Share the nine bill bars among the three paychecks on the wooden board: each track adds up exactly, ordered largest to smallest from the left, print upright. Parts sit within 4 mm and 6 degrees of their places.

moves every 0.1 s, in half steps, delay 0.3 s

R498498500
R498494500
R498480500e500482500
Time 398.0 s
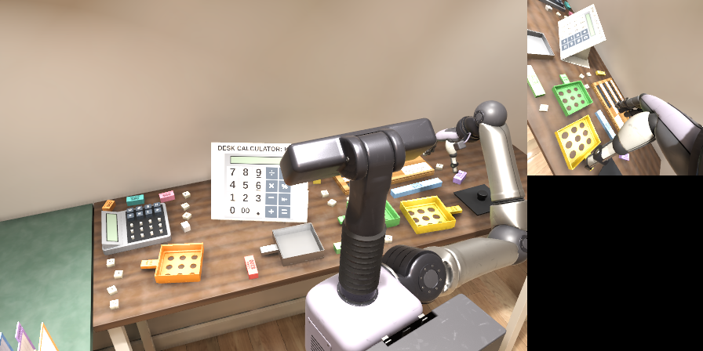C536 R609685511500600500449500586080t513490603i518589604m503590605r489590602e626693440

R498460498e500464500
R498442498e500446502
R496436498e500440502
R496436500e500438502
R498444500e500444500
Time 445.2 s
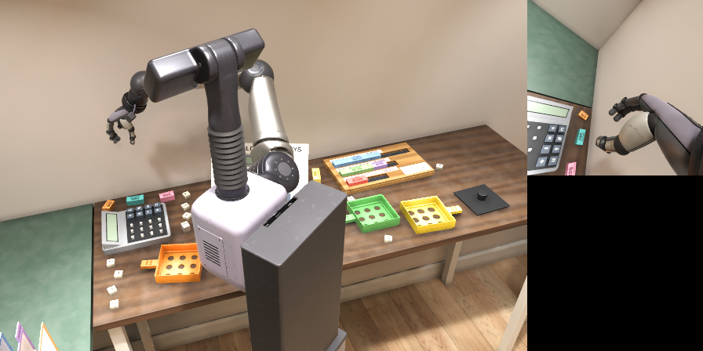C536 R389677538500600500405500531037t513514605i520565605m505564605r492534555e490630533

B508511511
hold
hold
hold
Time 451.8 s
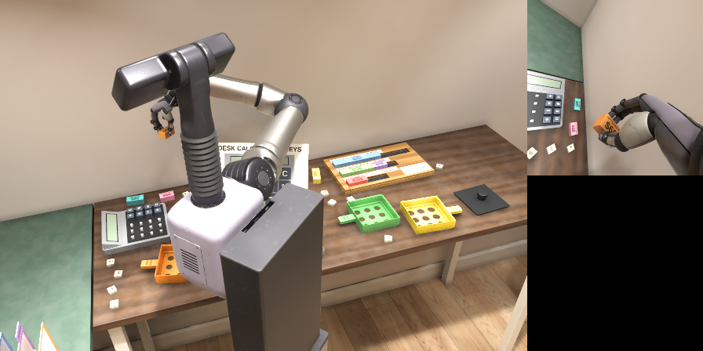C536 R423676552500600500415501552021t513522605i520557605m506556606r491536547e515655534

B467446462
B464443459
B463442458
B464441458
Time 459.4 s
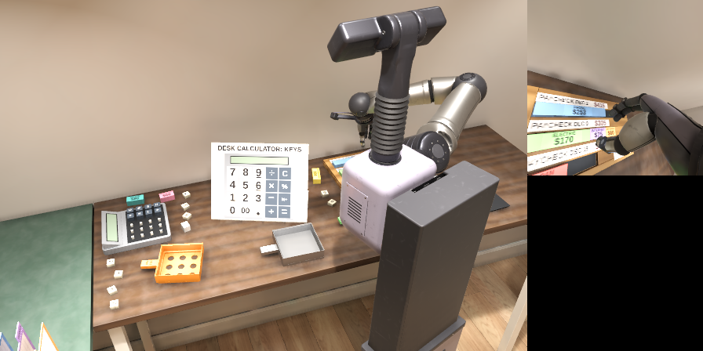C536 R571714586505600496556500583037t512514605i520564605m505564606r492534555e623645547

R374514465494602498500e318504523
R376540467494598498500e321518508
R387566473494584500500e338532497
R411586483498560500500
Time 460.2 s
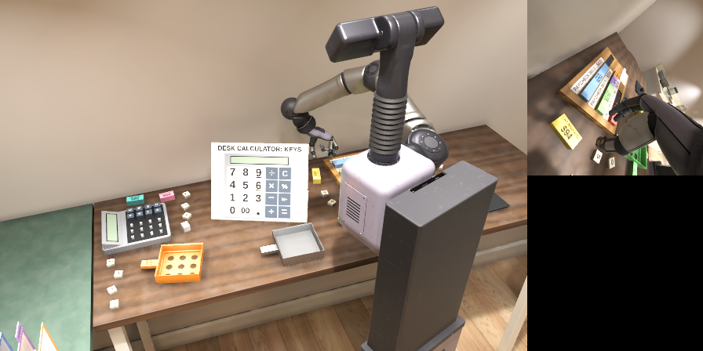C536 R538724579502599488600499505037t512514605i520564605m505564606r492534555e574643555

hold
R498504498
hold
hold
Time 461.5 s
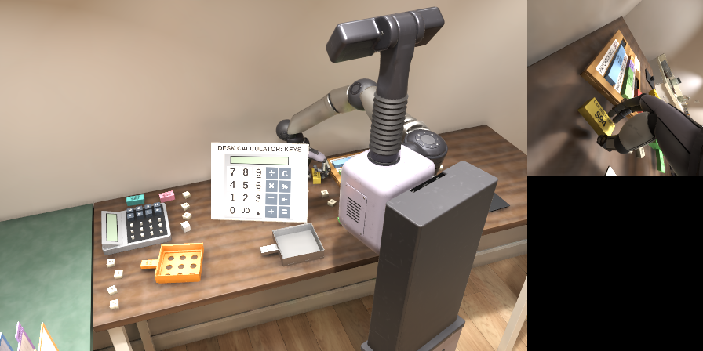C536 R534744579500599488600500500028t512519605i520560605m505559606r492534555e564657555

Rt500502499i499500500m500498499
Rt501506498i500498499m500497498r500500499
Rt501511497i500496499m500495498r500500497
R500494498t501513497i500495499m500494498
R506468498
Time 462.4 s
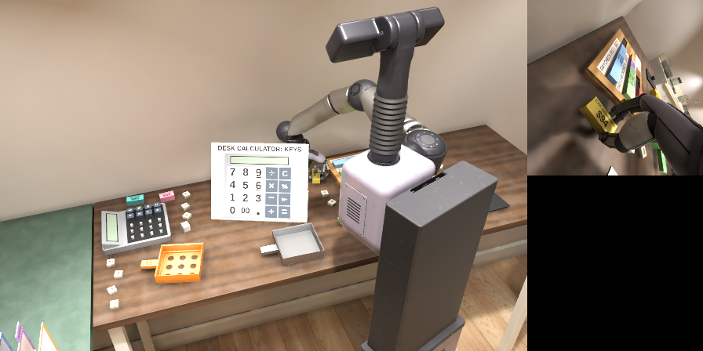C536 R534743579500599488600500500021t513522604i520557605m505556605r492534553e564657555

R553436527502414500500r500500498e574432494
R550468531500404498500e572452494
R546488533500404498500e572464494
R540494528500412498500r500501498e570474494
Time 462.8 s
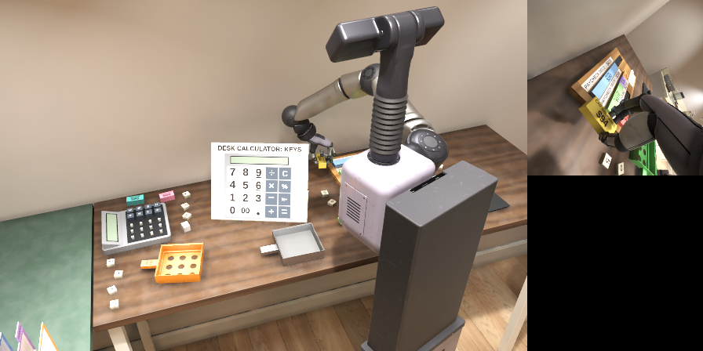C536 R541726582502599488597501524021t513522604i520557605m505556605r492534550e576641555

R533496524500424500500
R525498517500440500500
R517498511502456500500
R510498505502474500500i499495499r500501499
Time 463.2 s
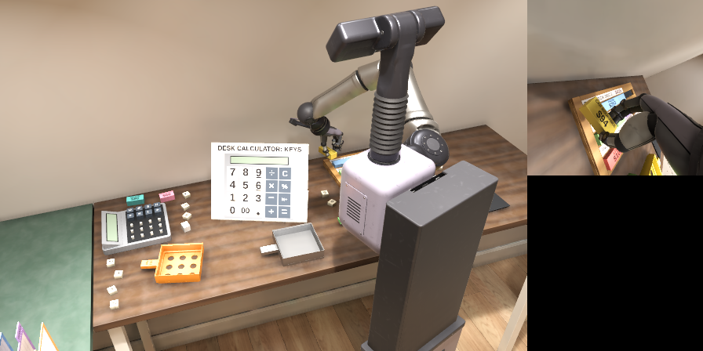C536 R549724587508599491573500568021t513522604i520557605m505556605r492535548e587636554

hold
R502498500
hold
hold
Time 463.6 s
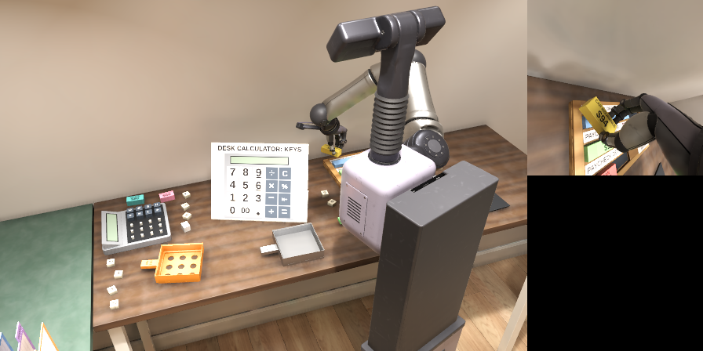C536 R552724589510599493555500583021t513522604i520557605m505556605r492535547e592635553

hold
B499500499
B491496494
B478491484
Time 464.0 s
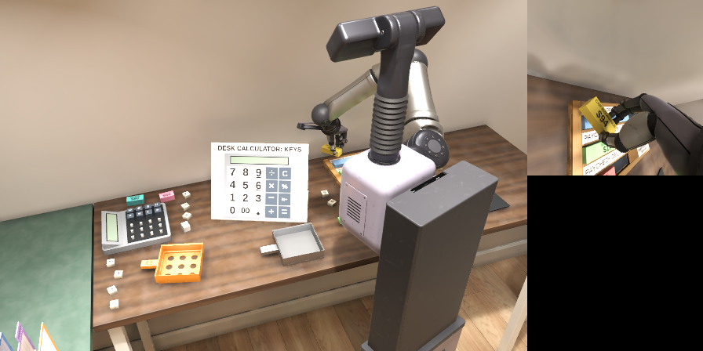C536 R552724590510599494554500584021t513522604i520557605m505556605r492536547e593635553

B463485474
B454482467
B452481466
B457483469
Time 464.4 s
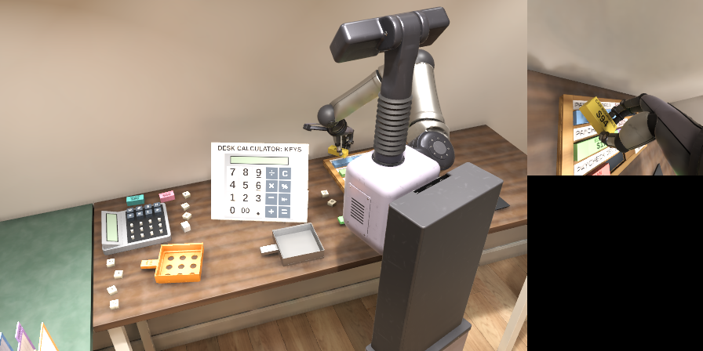C536 R560724587510599493557500582021t513522604i520557605m505556605r492536547e599635550

B468487477
B483493488
Rt500511498
hold
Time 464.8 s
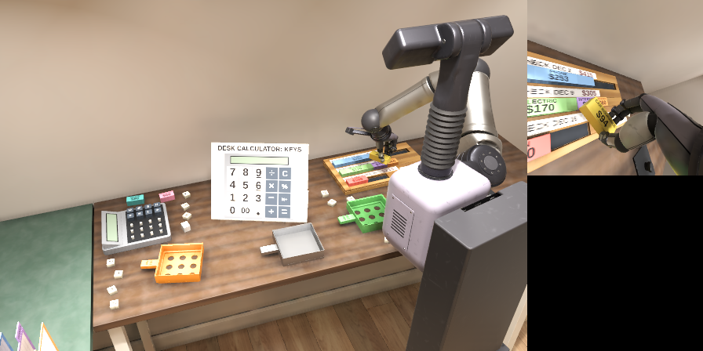C536 R594723573509599493565500576021t513522604i520557605m505556605r492536547e629635532

hold
hold
hold
hold
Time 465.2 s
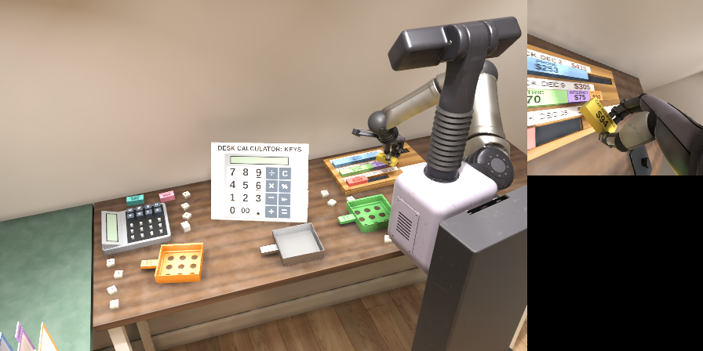C536 R594724573509599492565500576021t512522605i520557605m505556605r492536547e630635531

hold
R503498518500484500500
R512498541500468500500
R520498571500444500500
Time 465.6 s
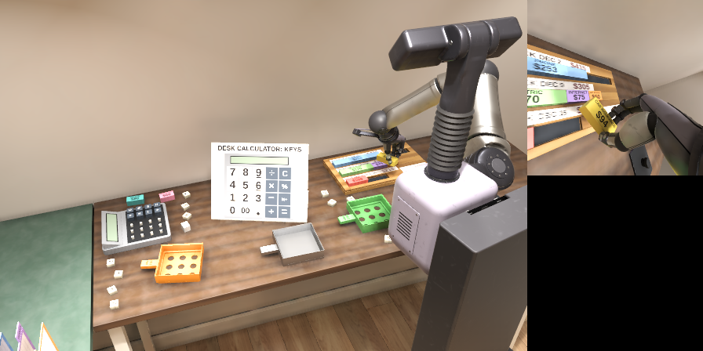C536 R595724573509599492565500576021t512522605i520557605m505556605r492536547e630635531

R527498592500426500500
R530498608500414500500e558524493
R531498614502408500500
R533504614502408500500
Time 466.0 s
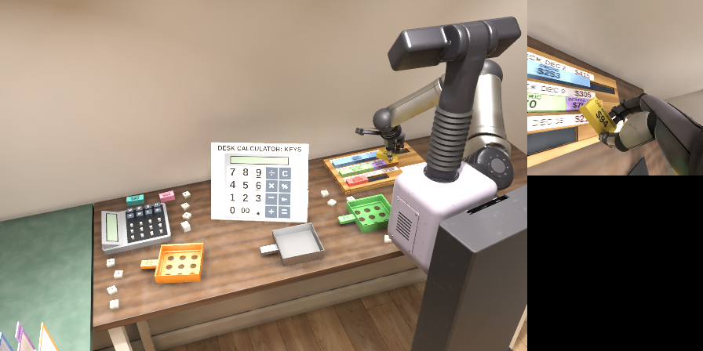C536 R597724580510599494550500587021t512522605i520557605m505556605r492536547e633635531

R532512608502412500500
R529528592504426498500
R522542571504442500500
R513548545504464500500
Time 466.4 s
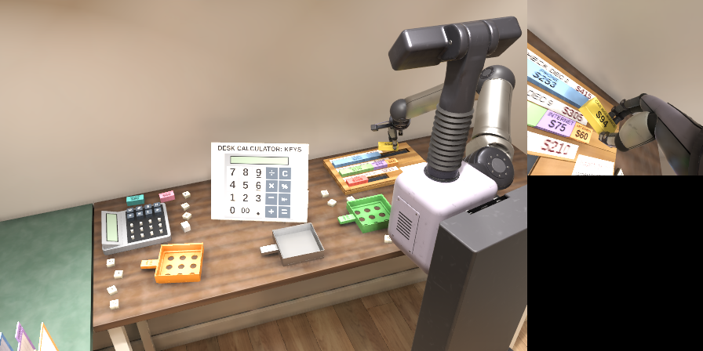C536 R602725598512599498503502600021t512522605i520557605m505556605r492536547e641639530

R507544524
R502530508
hold
hold
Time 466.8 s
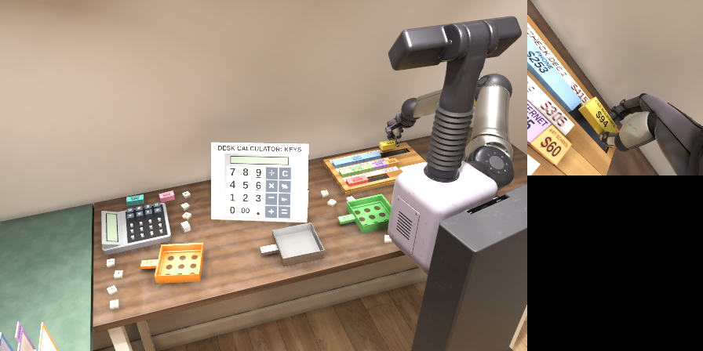C536 R606731609512599503473501596021t512522605i520557605m505556605r492536547e642646532

R498500498
hold
hold
R498506498498496502500
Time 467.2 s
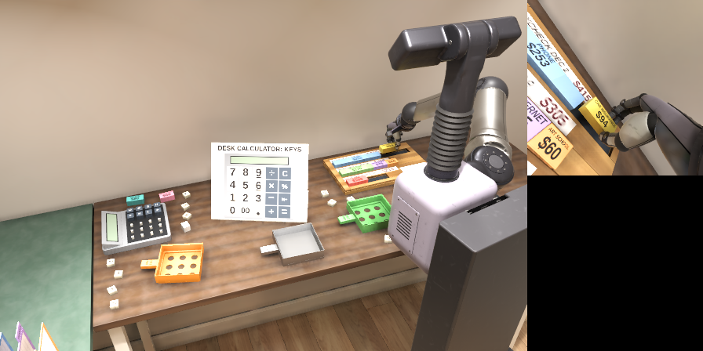C536 R606734610512599503472500596021t512522605i520557605m505556605r492536547e641648533

R496514500498494504500
R498520500498494504500
R498520500
R498522498
R498520498
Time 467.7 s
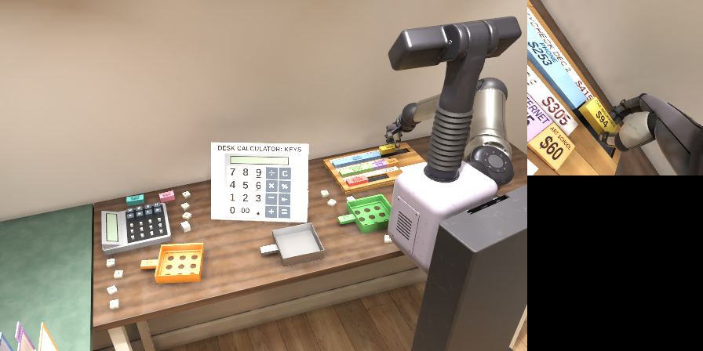C536 R605736610511599503470501595021t512522605i520557605m505556605r492536547e640649533

R496516498
R494512496
R494510498
hold
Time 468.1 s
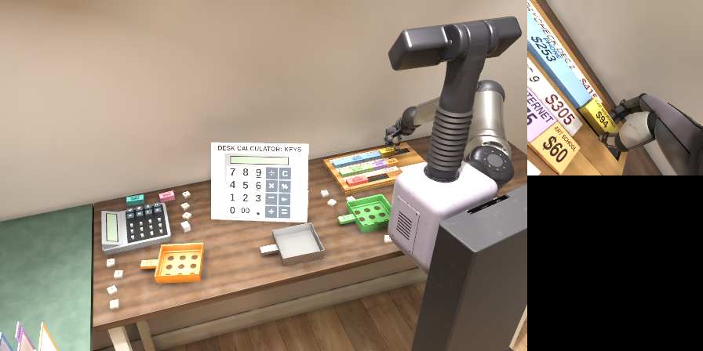C536 R605739610510600503469500595021t512522605i520556605m505555605r492536547e639651534

hold
hold
Rt501509498i500497499m500497499
Rt500503500i500499500m500499500
R496498498t500499500i500501500m500501500
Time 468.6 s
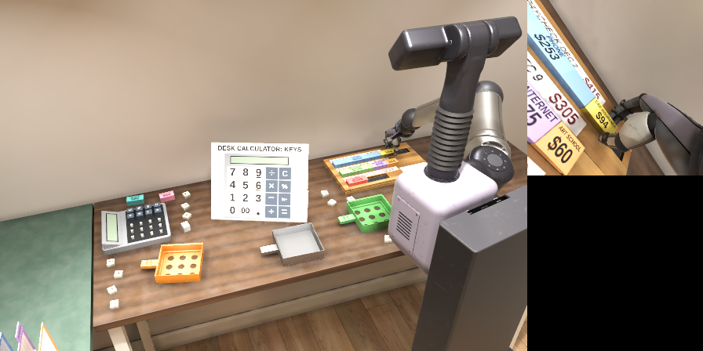C536 R605740610510600502469501595022t512521605i520556605m505555605r492536547e639652535

R498492498t500498500i500502500m500502500
R498466498t500497500i500504500m500503500e519490491
R498434496502500500500t500496500i500505500m500504500
R487392481502504502500t501494499i500506500m500507500r500499504
R474362464500506502500t501496499r500498505
R455348443500512502500r500498506
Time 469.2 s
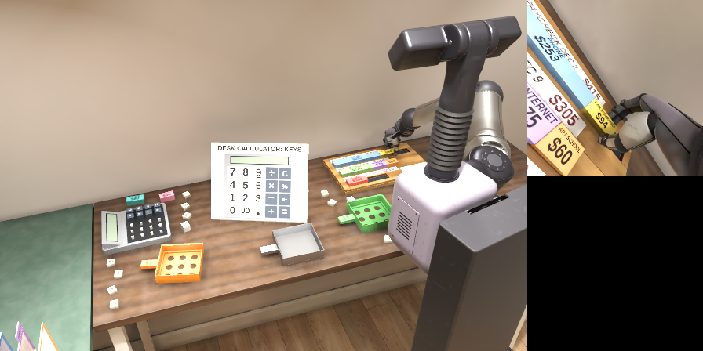C536 R604739610510600502469501595026t512518605i520558605m505557605r492536547e639651534

R440348428498514502500t501500500r500499505e525420455
R431352416498518502500t500501500r500500504e515424457
R425356409498518504500
R425360407500520504500
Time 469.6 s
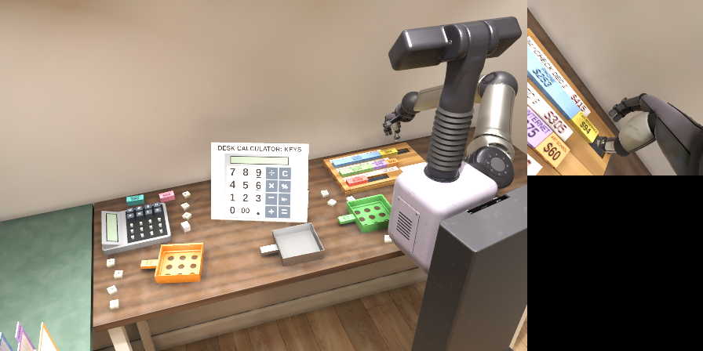C536 R600718605508600503473500596037t512514604i520564605m505564606r492534552e645639528

R425366409500518504500
R433380418498518502500
R442398429498514502500e478448469
R455422445498512502500e481464477
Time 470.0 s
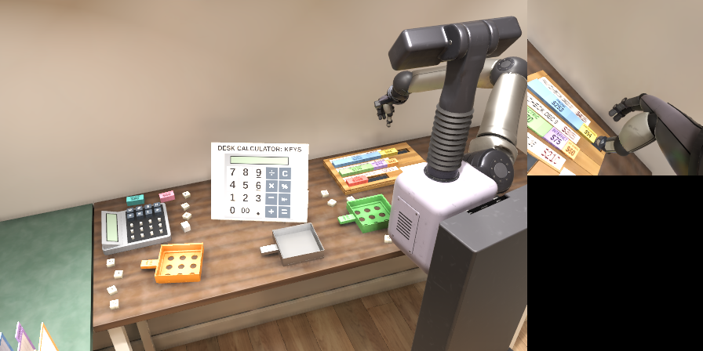C536 R590698593506600502481500598037t513514604i520564605m505564606r492534555e646630522

R466442460
R479464475
R489480487500502500500
R494492494
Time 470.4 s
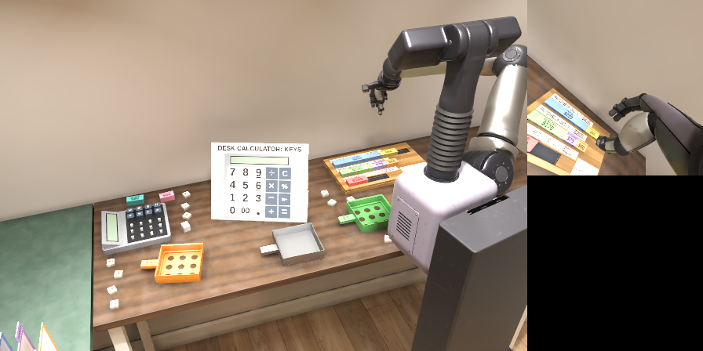C536 R580680581505600501490500599037t513514604i520564605m505564606r492534555e642620516

hold
hold
hold
B504505506
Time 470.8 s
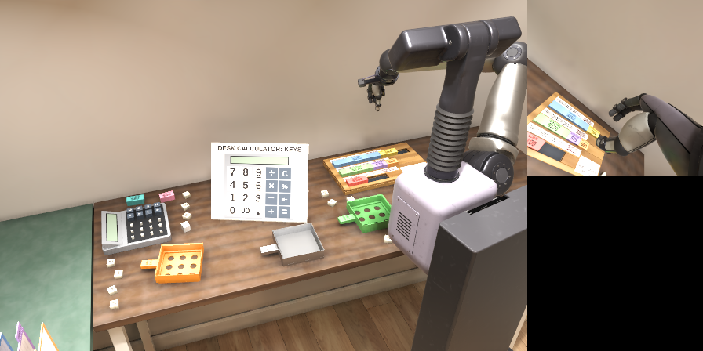C536 R578676579505600501491500600037t513514604i520564605m505564606r492534555e641619516

B510514516
B516524528
B522533538
B527541547
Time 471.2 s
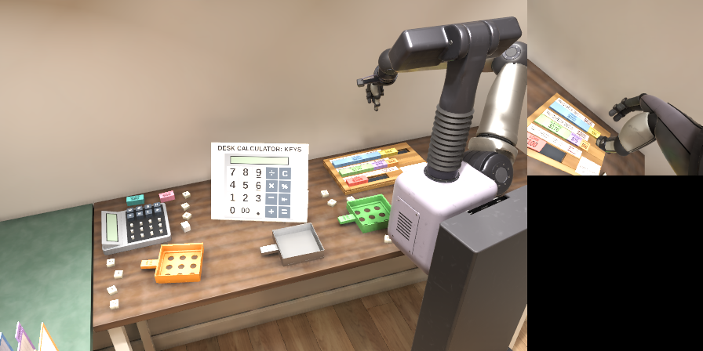C536 R576676579504600501490500600037t513514604i520564605m505564606r492534555e640619516

B531548555
B533552561
B535555564
B535556565
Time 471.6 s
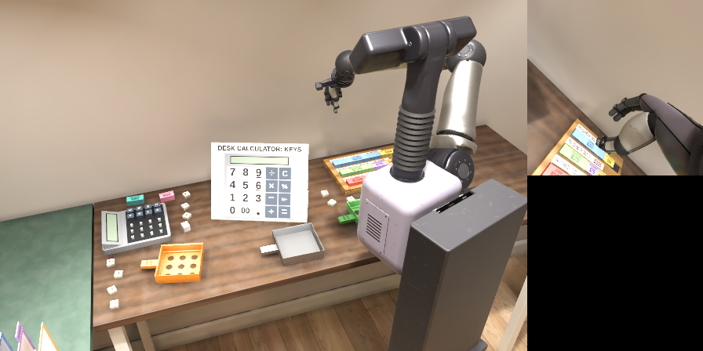C536 R539676577505600501478500598037t513514604i520564605m505564606r492534555e615618522

B535556564
B533553561
B531548555
B527541548
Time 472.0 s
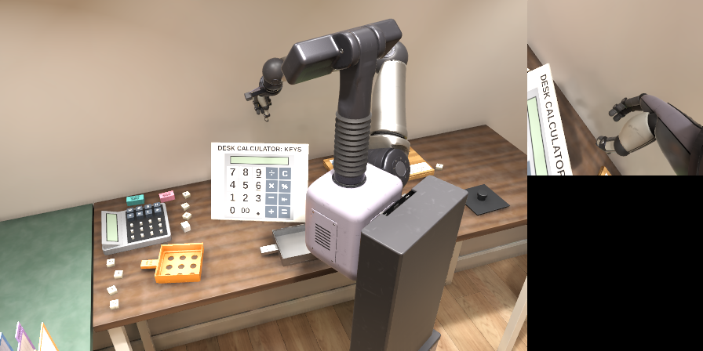C536 R479677565505600502458500591037t513514604i520564605m505564606r492534555e560618527

B522533539
B516524529
B510514517
hold
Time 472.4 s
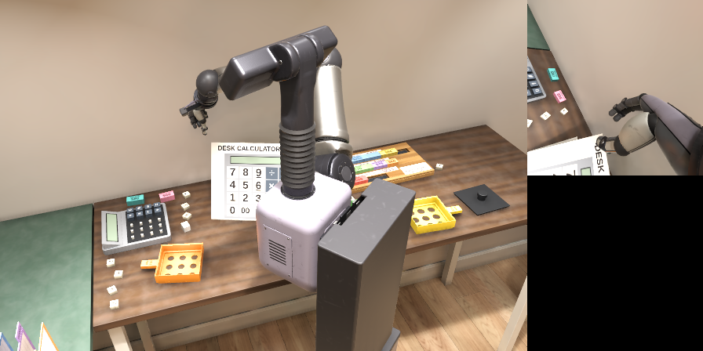C536 R442677551504600503446500584037t513514604i520564605m505564606r492534555e532619525

hold
hold
hold
hold
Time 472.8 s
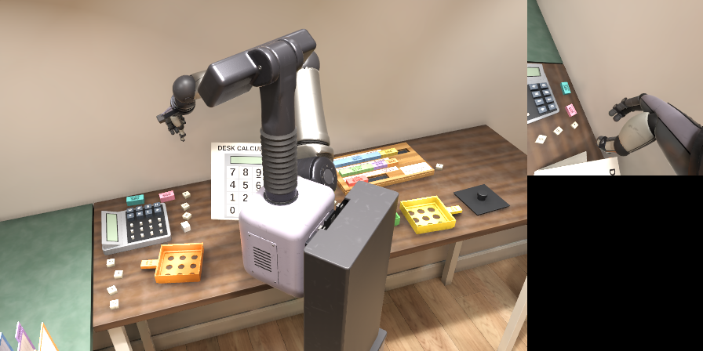C536 R432676545504600503443500582037t513514604i520564605m505564606r492534555e519619523

hold
hold
hold
R488526507500504500500
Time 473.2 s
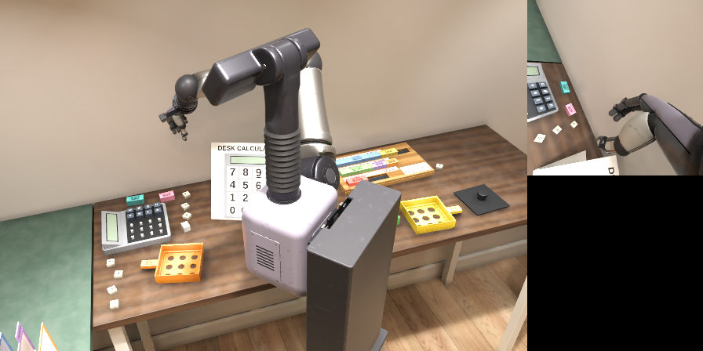C536 R432676545504600503443500582037t513514604i520564605m505564606r492534555e519619523

R471556514500508502500
R452598529498514502500
R438628540498518504500e405542514
R431648546498522504500e389560516
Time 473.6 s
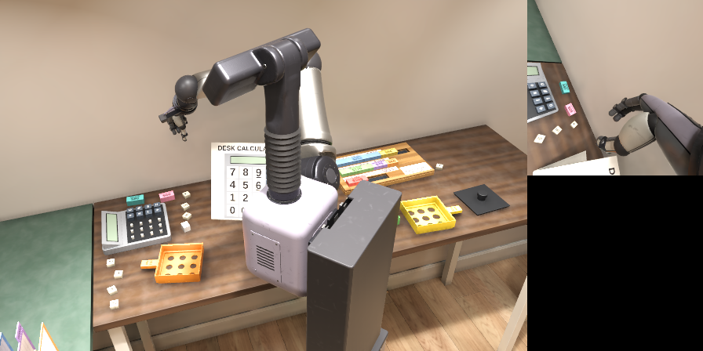C536 R431680547504600503444500583037t513514604i520564605m505564606r492534555e516619523

R429658548498522504500e383576513
R429660548500522506500e383590507
R433656544500520506500e390600502
R444642537500516506500e408600499
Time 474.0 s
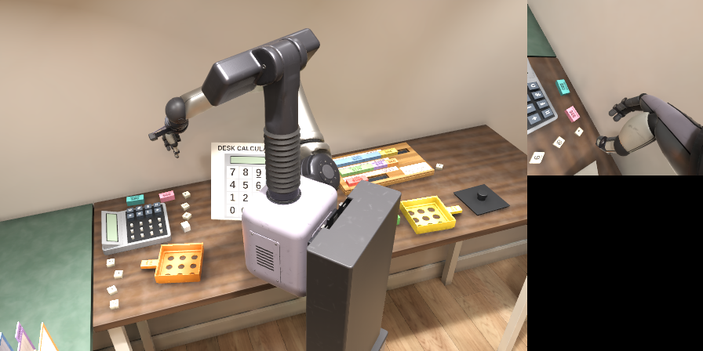C536 R422698553503600501452500588037t513514604i520564605m505564606r492534555e505624525

R456624530500512504500e426592496
R471598518e450574495
R483572511
R492542506502502502500
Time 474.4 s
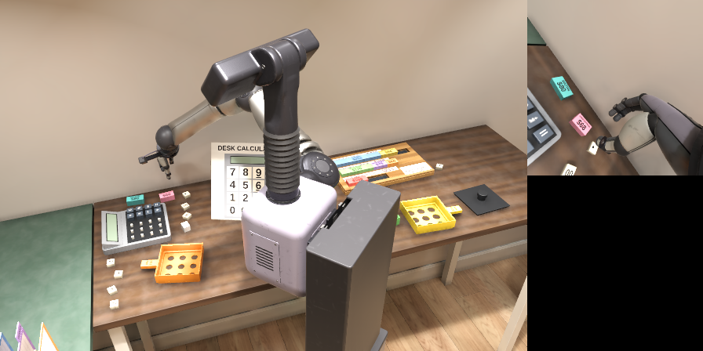C536 R412722560501600500461501592037t513514604i520564605m505564606r492534555e487638526

hold
hold
hold
hold
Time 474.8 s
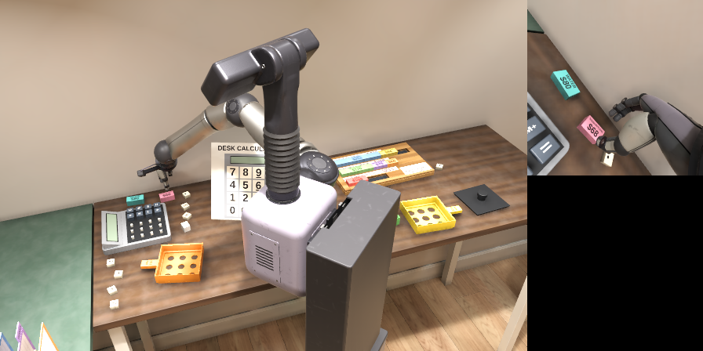C536 R409734562500600500464500593037t513514604i520564605m505564606r492534555e480649525

hold
hold
hold
R502496496
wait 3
R498524496500502500500
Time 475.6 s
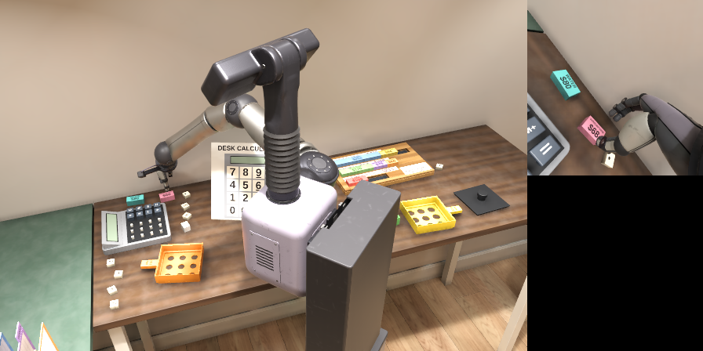C536 R409734562500600500464500593037t513514604i520564605m505564606r492534555e480649525

R496548496500504500500
R496558496
R496550496t500504500i500496500m500495500
R498534496500502500500t500505500i500495500
R500520498m500494500
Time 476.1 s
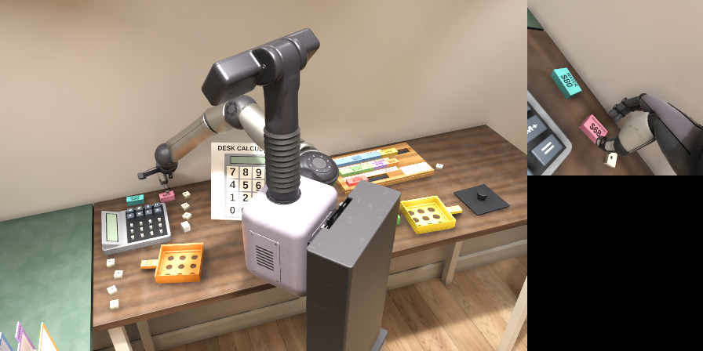C536 R409738562500600500465500594037t513514604i520564605m505564606r492534555e478653524

R500510498t500504500i500496500m500494500
Rt500504500i500496500m500494500
R500500496t500504500i500496500m500494500
Rt500499500i500495500m500500499
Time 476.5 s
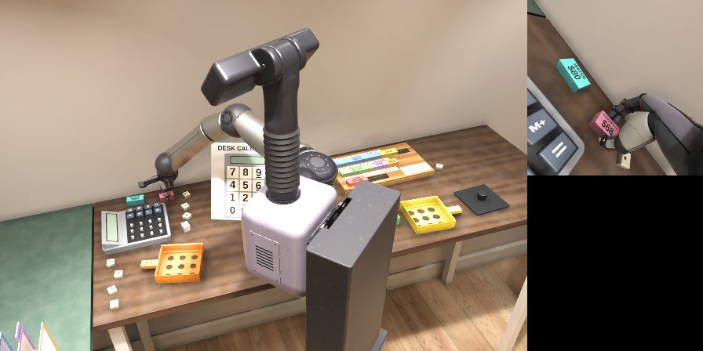C536 R408744562500600500466500594027t513519604i520559605m505559606r492534555e476656523

Rt500502500i500499500m500498499
Rt500507498i500499499m500496498r500500499
R502494496t501512497i500498499m500494498r500500497
R506466494t501513497i499496499m499494498
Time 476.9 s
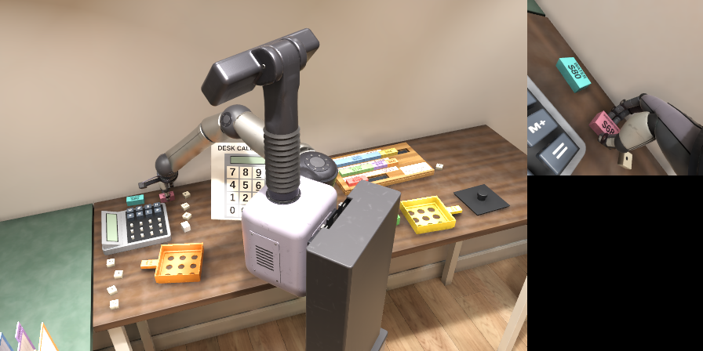C536 R408744562500600500466500594023t513520605i520556605m505555606r492534555e476656523

R514432493i499495499m499493498e529448512
R529388490500498500500r500500498e553416517
R547356485500494500500r500500498e579392519
R565340484500490500500r500500498e603384518
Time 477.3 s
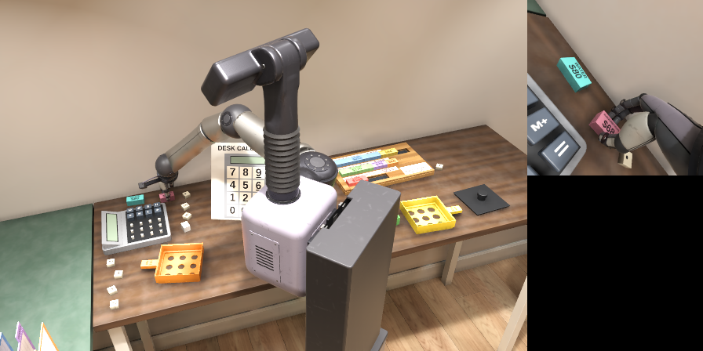C536 R409743562500600500466500594022t513521604i520556605m506555605r492534553e476655523

R583336485500486500500e625388515
R597340486500482500500r500500498e646404512
R605346486500480498500e658422507
R607350484500478498500e662444503
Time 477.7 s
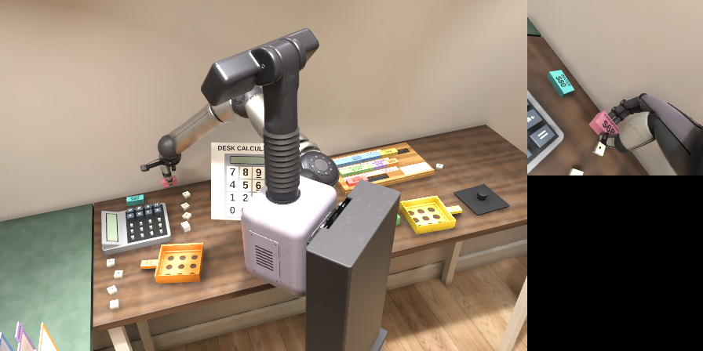C536 R416721560500600500463500593021t513521604i520556605m505555606r492534550e492636527

R605356486498478498500r500501498
R595370486498480498500
R583390489498482498500
R563414490500486498500
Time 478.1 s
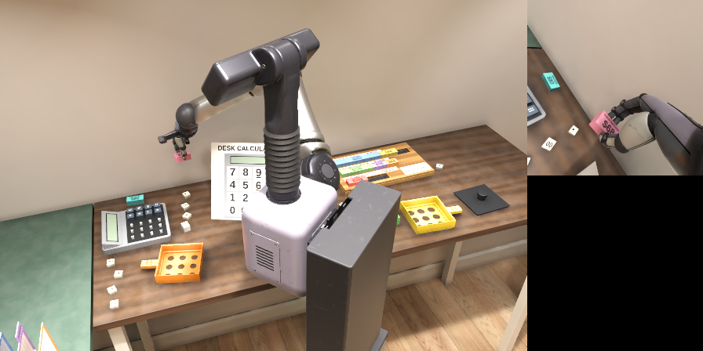C536 R432697559499600501454499589021t513521604i520556605m505555606r492534549e517625527

R547438493500490498500m500494498r499501499e566520502
R526462496
R514480497
hold
